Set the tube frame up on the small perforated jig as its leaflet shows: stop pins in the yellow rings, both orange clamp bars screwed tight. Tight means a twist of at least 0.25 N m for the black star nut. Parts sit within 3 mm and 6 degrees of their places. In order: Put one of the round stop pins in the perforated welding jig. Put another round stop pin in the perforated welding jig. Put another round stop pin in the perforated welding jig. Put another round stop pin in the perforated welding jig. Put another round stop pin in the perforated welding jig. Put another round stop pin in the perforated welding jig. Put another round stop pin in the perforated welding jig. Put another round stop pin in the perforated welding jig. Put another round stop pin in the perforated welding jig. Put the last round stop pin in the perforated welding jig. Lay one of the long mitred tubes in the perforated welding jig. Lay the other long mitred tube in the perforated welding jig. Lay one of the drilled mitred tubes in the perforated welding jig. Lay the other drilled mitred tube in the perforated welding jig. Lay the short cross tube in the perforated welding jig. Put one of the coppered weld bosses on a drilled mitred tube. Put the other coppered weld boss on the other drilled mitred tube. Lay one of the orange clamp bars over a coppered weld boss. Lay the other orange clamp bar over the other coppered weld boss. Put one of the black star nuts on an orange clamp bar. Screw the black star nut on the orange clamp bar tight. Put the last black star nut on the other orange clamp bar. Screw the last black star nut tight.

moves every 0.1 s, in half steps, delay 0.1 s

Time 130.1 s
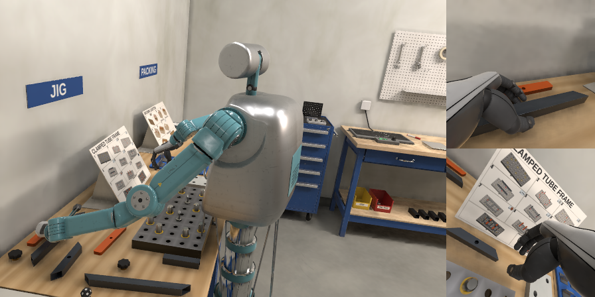C518 R442647612501600500404500529030t515524624i524570625m507570625e510592664 L370680513507571571599500490033t516477624i524429625m506429625e455619475

Lm500499500
Lt500498500i500502500m500503500
Lt500496500i500504500m500505500
Li500504500
Lt500496500i500504500m500505500
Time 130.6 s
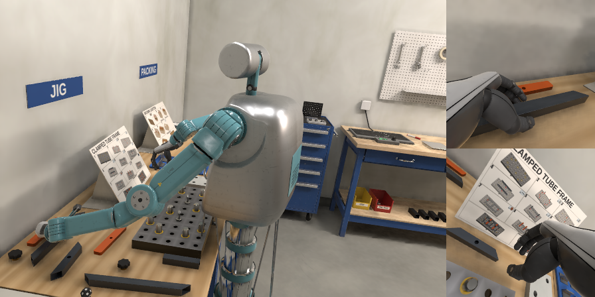C518 R442647612501600500404500529030t515524624i524570625m507570625e510592664 L370680513507571570599500490031t516476624i524429625m506431625e455619475

Lt500497500i500504500m500505500
Lt499497500i500504500m500505500
Lt499499500i500504500m500501500
Lt500501500i500505500
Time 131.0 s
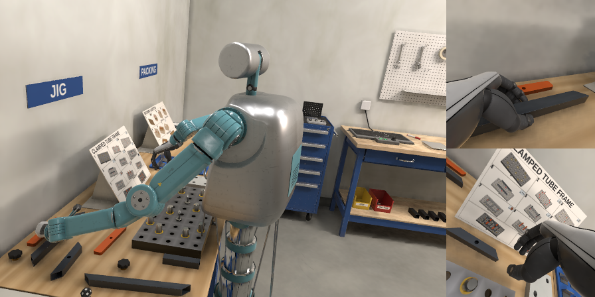C518 R442647612501600500404500529030t515524624i524570625m507570625e510592664 L370680513507571570599500490023t515473624i524435625m507435626e455619475

Lt500496499i500501499m500503498
Lt501487497i499504498m499507497
Lt502480494i499508497m499510496
L500500500t501483495i499507498m499509497
L500496500t502482495i499508498m500510497
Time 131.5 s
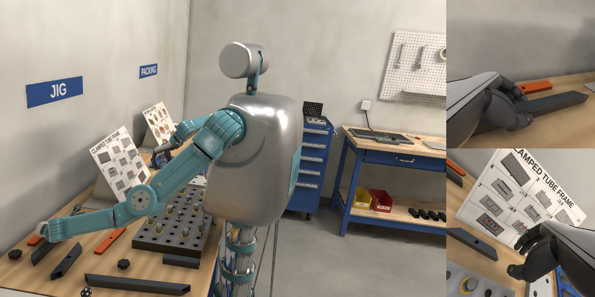C518 R442647612501600500404500529030t515524624i524570625m507570625e510592664 L370680513507571570599500490020t515471624i524436625m506436625e455619475

L499474498t502481494i499509498
L502448499500498500500t502484495i499507498m500509497
L518430504t502482494i499508497m499510496
L546432509500496500500t503481494
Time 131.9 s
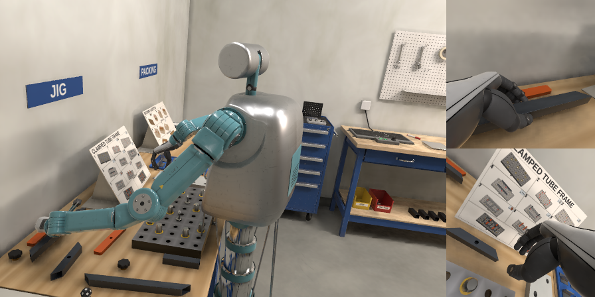C518 R442647612501600500404500528030t515524624i524570625m507570625e510592664 L370675513507571570600500490020t515471624i524436625m507436626e458620471

L571438516500494500500
L585444522503492500500
L586450524504494499500
L575456522504494499500
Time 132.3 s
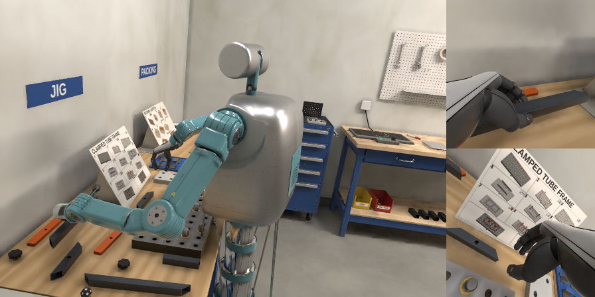C518 R442647612501600500404500528030t515524624i524570625m507570625e510592664 L383663516504572569600500495020t515471624i524436625m506436625e472621454

L559464517503496500500
L543474511503496500500
L522484506
hold
